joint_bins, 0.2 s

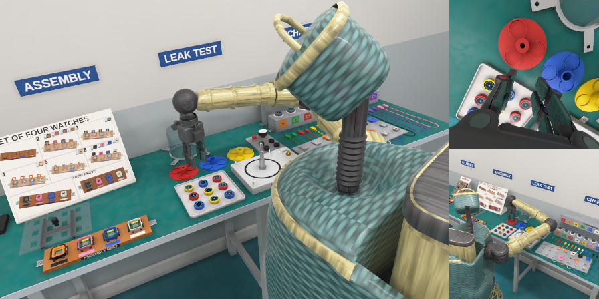R joints 97 37 96 106 98 98 -110, 701 -79 859, 0 -1 -100, -1 -100 1, 39. Torso joints 417. Base. Camera -192 452 1459, 70 -52 -49, -64 -76 -11

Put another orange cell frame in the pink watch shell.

128 128 128 128 128 128 128 90 128 128 128 104
